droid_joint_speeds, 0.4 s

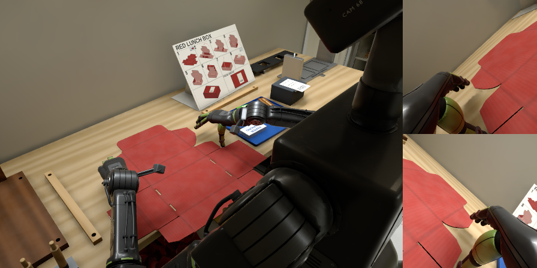R joints 29 42 -42 102 19 -43 37, 573 -192 833, 37 10 -92, 89 23 39, 96, tips 15 -15 121, 21 106 124, 4 106 125, -13 107 122, -28 104 102. L joints 27 32 -32 98 21 -48 23, 590 175 833, 36 -9 -93, -90 25 -37, 96, tips 16 7 124, 21 -106 124, 4 -106 125, -13 -107 122, -28 -104 102. Torso joints 401. Base. Camera -83 434 1482, 61 -54 -58, -68 -73 -3

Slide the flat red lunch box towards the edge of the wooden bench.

[0.00, 0.00, 0.00, -0.01, 0.00, 0.00, 0.00, 0.00, 0.000, 0.003, 0.000, 0.000, 0.000, 0.000, 0.000, 0.000, 0.000, 0.000, 0.000, 0.000, 0.000, 0.000, 0.000, 0.00, 0.00, 0.00, -0.01, 0.00, 0.00, 0.00, 0.00, 0.004, 0.001, -0.001, 0.000, 0.000, 0.000, 0.000, 0.000, 0.000, 0.000, 0.000, 0.000, 0.000, 0.000, 0.000, 0.000, -0.041, -0.002, 0.000]
